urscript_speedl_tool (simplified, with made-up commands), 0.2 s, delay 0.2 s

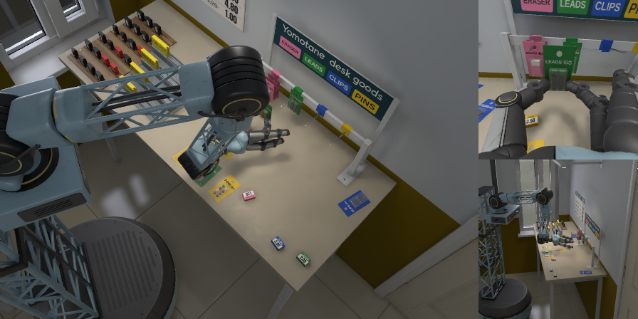R 113 1116 808, 72 12 68, 69 0 -73, 28, tips 0 -28 176, 30 107 171, 0 24 178, -30 94 176. Base. Camera 2087, 3 86 50, 100 -4 0

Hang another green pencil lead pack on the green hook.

speedl(in_tool([0.006, 0.069, 0.046, 0.00, 0.00, 0.00]), a=5)
rq_move(233)
set_thumb([0.000, 0.000, 0.000])
set_index([0.000, 0.000, 0.000])
set_middle([0.000, 0.000, 0.000])
set_ring([0.000, 0.000, 0.000])
set_base([0.000, 0.000, 0.00])
